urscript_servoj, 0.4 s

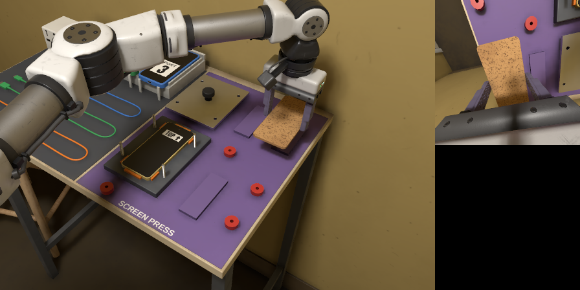R joints -15 95 90 62 87 92 136, 869 -180 926, 1 1 -100, 6 100 1, 73. Torso joints 623. Base. Camera 217 -361 1471, 64 33 -69, 48 -87 3
servoj([-0.2597, 1.6552, 1.5742, 1.0826, 1.5103, 1.6053, 2.3762])
rq_move(85)
set_torso([0.623])
set_base([0.000, 0.000, 0.0000])

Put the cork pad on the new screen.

servoj([-0.5438, 1.6550, 1.5304, 1.4648, 1.5032, 1.6218, 2.2755])
rq_move(96)
set_torso([0.621])
set_base([0.000, 0.000, 0.0002])
